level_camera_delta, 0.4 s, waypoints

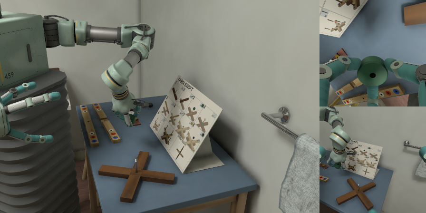R -271 309 659, 75 7 65, 58 39 -71, 142, tips 0 -82 147, 71 41 147, -71 41 147. L -109 548 1078, 14 88 45, 18 42 -89, 40, tips 0 27 146, 24 -14 146, -25 -14 146. Base. Camera 1477, 1 42 91, 100 -2 0

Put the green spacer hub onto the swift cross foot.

R500500500500500500500 L538520328445486512485t500488495i486508493m515509493 B500500500
